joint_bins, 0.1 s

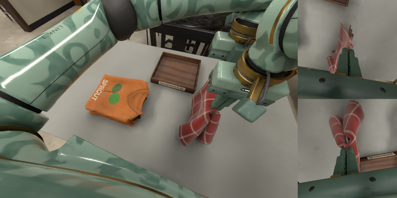R joints 126 30 -97 126 136 -99 121, 384 -82 189, 7 1 -100, -7 100 0, 2. L joints 107 -2 -80 73 143 -126 -55, 480 -71 189, -12 -2 -99, 7 -100 1, 2. Torso joints 237. Base. Camera 174 27 457, 49 21 -84, 39 -92 0

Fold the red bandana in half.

127 129 127 129 126 128 128 1 127 127 128 127 127 129 128 0 128 128 128 128
